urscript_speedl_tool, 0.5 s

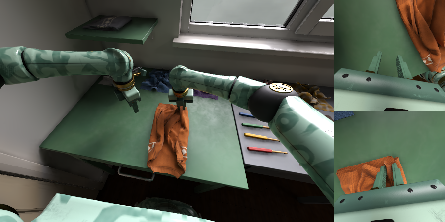R 79 483 401, 14 99 9, 98 -13 -15, 17. L -148 400 335, 1 100 0, 60 0 -80, 37. Base. Head 8 52. Camera 1266, 0 79 61, 100 0 0

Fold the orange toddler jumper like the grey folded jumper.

speedl(in_tool([0.003, -0.029, -0.023, -0.01, 0.02, 0.00]), a=5) # right
rq_move(216) # right
speedl(in_tool([0.000, 0.000, 0.000, 0.00, 0.00, 0.00]), a=5) # left
rq_move(168) # left
set_base([0.000, 0.000, 0.000])
set_head([0.00, 0.00])
